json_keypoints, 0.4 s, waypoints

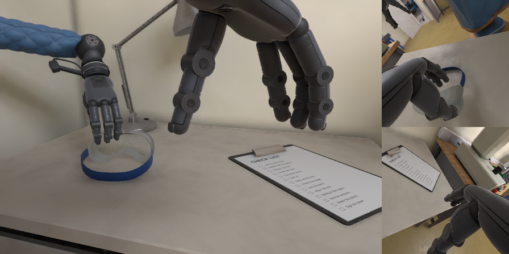R 425 75 200, 0 0 -100, 100 0 0, 96, tips 17 -13 122, 29 106 124, 6 107 125, -18 107 121. L 300 510 72, 0 0 -100, -18 98 0, 54, tips 17 -11 124, 27 -81 125, 6 -82 125, -16 -82 121. Camera 295 -149 257, 33 91 -26, 94 -34 1
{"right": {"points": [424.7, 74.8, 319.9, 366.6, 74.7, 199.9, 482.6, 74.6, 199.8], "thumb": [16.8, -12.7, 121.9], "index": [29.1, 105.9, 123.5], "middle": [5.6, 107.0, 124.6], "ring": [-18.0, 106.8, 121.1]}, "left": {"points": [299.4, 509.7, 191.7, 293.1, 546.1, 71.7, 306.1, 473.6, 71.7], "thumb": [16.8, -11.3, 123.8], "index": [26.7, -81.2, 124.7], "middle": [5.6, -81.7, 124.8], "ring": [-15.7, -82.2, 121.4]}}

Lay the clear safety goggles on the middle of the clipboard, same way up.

{"right": {"points": [424.7, 74.8, 319.8, 366.6, 74.7, 199.8, 482.6, 74.7, 199.8]}, "left": {"points": [298.5, 508.6, 170.1, 294.5, 532.8, 50.1, 303.0, 484.8, 50.1], "thumb": [17.9, -31.0, 120.9], "index": [25.6, -67.3, 123.3], "middle": [5.6, -71.6, 123.3], "ring": [-15.1, -72.0, 120.9]}}
